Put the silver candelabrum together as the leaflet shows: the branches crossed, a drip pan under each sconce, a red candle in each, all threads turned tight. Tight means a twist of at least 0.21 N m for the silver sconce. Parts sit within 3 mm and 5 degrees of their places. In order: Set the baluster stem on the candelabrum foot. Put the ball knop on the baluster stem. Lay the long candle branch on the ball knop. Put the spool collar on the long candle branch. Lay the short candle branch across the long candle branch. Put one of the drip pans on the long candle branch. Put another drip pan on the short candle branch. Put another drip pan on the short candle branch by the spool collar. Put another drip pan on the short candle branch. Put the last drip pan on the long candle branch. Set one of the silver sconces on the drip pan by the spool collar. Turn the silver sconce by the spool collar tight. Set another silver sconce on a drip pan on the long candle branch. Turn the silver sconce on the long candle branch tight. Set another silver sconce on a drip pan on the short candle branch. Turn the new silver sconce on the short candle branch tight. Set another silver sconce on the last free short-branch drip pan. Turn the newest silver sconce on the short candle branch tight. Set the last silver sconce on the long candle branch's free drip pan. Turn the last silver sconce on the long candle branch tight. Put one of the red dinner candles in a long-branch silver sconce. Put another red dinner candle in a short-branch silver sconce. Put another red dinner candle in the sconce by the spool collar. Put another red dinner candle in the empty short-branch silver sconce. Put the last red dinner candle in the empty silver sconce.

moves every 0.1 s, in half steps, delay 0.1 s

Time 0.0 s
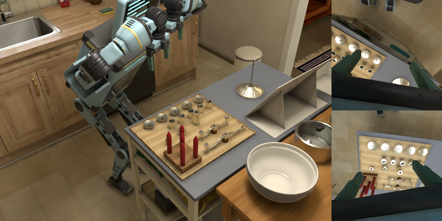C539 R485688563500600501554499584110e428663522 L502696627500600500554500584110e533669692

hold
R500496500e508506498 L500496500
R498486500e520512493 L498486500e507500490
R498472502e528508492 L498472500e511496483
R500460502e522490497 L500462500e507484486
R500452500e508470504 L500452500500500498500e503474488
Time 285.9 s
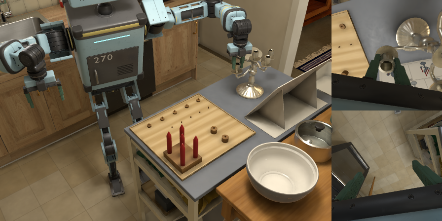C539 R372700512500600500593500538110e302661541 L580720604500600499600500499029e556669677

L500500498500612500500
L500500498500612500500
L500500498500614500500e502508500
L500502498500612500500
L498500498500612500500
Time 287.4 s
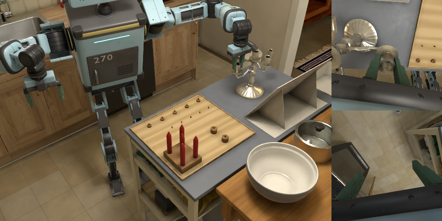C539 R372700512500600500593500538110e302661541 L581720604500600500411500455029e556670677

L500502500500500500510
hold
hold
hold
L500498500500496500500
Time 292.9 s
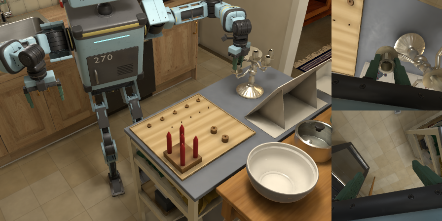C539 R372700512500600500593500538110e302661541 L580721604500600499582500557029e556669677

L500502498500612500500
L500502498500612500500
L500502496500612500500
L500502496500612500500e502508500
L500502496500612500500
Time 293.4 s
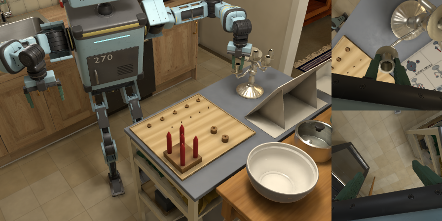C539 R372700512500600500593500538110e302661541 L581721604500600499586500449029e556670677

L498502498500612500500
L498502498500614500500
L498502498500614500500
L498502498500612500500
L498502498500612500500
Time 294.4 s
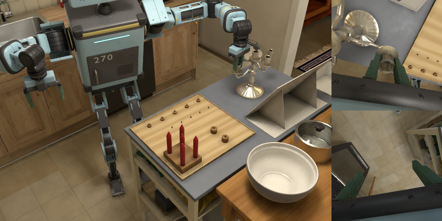C539 R372700512500600500593500538110e302661541 L581721604500600500416500445029e556670677

L498502500500524500500
hold
hold
L498502500500500500510
hold
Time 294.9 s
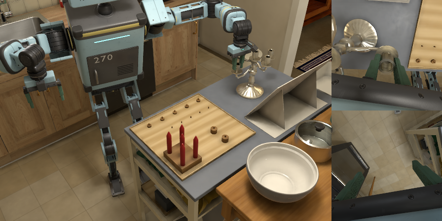C539 R372700512500600500593500538110e302661541 L581721604500600500411500455030e556670677

hold
hold
L502500500500482500500
L502500500500440500500
L500500500500404500500
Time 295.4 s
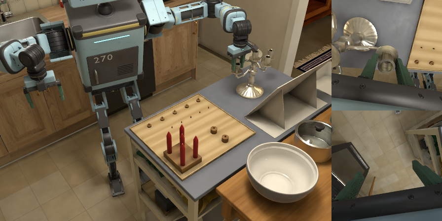C539 R372700512500600500593500538110e302661541 L581721604500600500421500438039e556670677

L500498500500390500500e502506500
L500498500500386500500
L500500500500386500500
L500502502500388500500
L500500500500388500500
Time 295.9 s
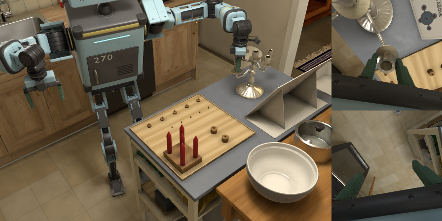C539 R372700512500600500593500538110e302661541 L581721604500600499513499401039e556670677

L500498500500388500500
L500500500500388500500
L500500500500388500500
L500500500500388500500
L500500500500388500500
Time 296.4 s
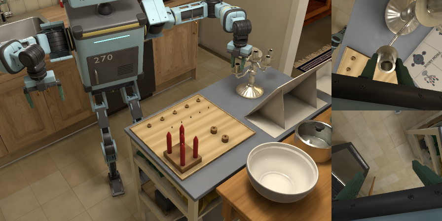C539 R372700512500600500593500538110e302661541 L581721604500600499592500462039e556669677

L500500498500388500500
L500500498500388500500
L500500500500388502500
L500500500500388502500
L500500500500388500500e502506500
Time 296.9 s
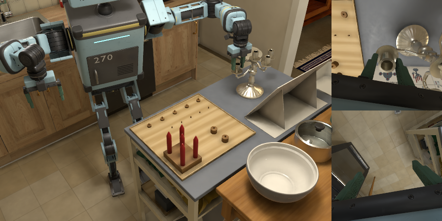C539 R372700512500600500593500538110e302661541 L581721604499600500586501552039e556669677

L500500500500388500500
L500498500500388500500
L500500502500388500500
L500500500500388500500
L500500500500388500500
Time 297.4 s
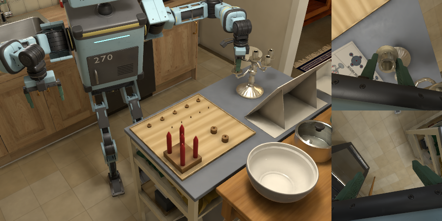C539 R372700512500600500593500538110e302661541 L581721604500600499488501599039e556670677

L500500500500388500500
L500500500500396500500
L498500500500416500500
L500500500500440500500
L500500500500470500500
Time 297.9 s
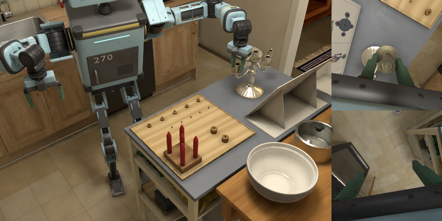C539 R372700512500600500593500538110e302661541 L580721604500600500418500557039e556670677

hold
hold
L500500500500500500461
hold
hold
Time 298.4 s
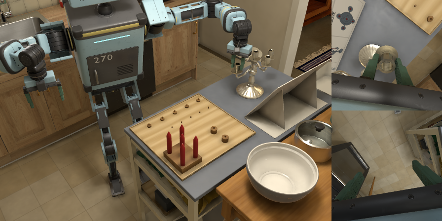C539 R372700512500600500593500538110e302661541 L580721604500600500416500554030e556670677

hold
L500500500500518500500
L500500500500560500500
L500500500500594500500
L500500500500608500500
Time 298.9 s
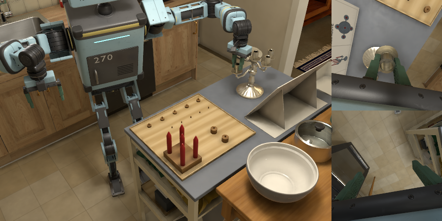C539 R372700512500600500593500538110e302661541 L580721604500600500443500582029e556669677

L500500500500610500500
L500500500500612500500
L502500500500610500500
L502500498500610500500e502508500
L502500498500610500500
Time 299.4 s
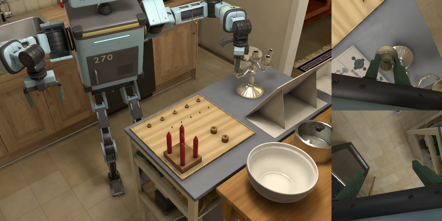C539 R371700512500600500593500538110e302661541 L580721604500600500540500592029e556670677

L500500498500612500500
L500500498500610500500
L500500498500610500500
L500500498500610500500
L500500498500610500500
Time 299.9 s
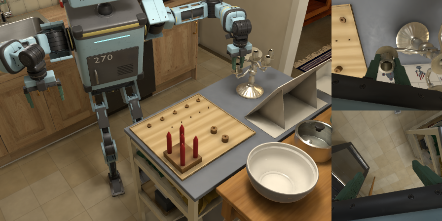C539 R372700512500600500593500538110e302661541 L580721604500600500599500513029e556670677

L500500498500612500500
L500500498500612500500
L500500498500610500500
L500500498500610500500
L498500498500610500500
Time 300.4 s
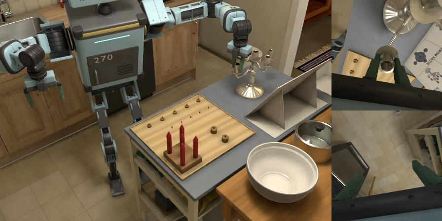C539 R372700512500600500593500538110e302661541 L581721604500600499563500422029e556669677

L498500498500610500500
L498500498500600500500
L498500498500574500500
L498500498500544500500
L498500498500520500500
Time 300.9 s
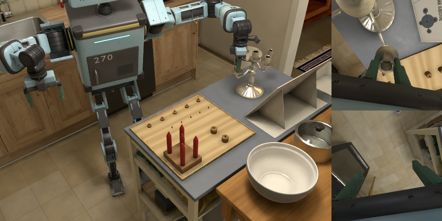C539 R372700512500600500593500538110e302661541 L581721604500600499493499400029e556669677

L500500500500490500500
hold
hold
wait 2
L498500500500500500517
hold
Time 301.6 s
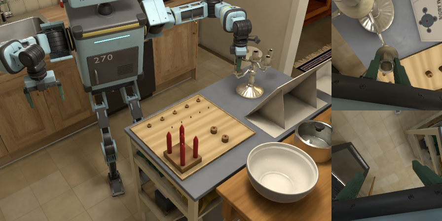C539 R372700512500600500593500538110e302661541 L581721604500600499497499400029e556669677

hold
hold
hold
hold
L498474498500504496500
L490450497500508492500
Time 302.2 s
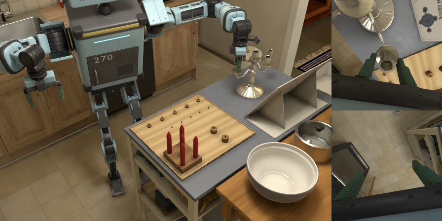C539 R372700512500600500593500538110e302661541 L580720604500600500497500400046e556669677

L468446494499512488500
L443460489499514486500
L423484476499516484500
L412506463497516484492
L415520445497518484500
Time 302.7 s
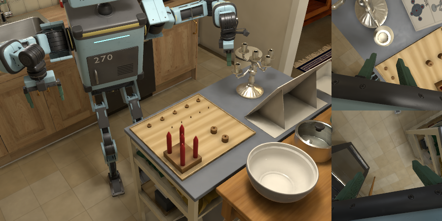C539 R372700512500600500593500538110e302661541 L564711599515599497483499402041e556669677

L424522430497518484500
L433522418495518484500
L439522411493518484500e516574391
L441522409495518482500e508564387
L443522409495518482500e500542388
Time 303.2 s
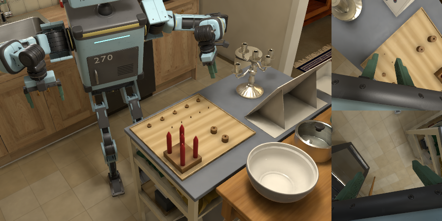C539 R372700512500600500593500538110e302661541 L546717577529595489466499406038e561687651

L441520409493520484500e494518398
L439522411491520484500e491502404
L435520414491518484500e487490405
L433522416491518484500e481486405
L431520418491518484500e473496405
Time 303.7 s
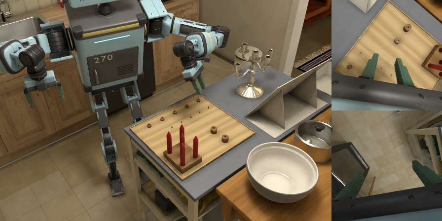C539 R372700512500600500593500538110e302661541 L529723554540589477450499413038e557688624

L427520420489518485500e465512408
L425522422489518487500e457520412
L425522422489520487500
L429526420489520487500
L433532418487518487500
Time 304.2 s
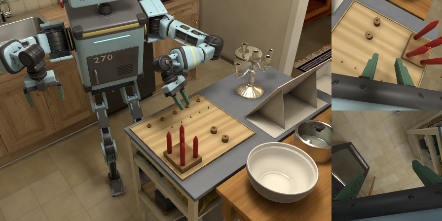C539 R372700512500600500593500538110e302661541 L510729532546580462436500423038e545692600

L449538419487518487500
L468544424489518489500
L491542442492514492500
L506536462492510494500
L509520481
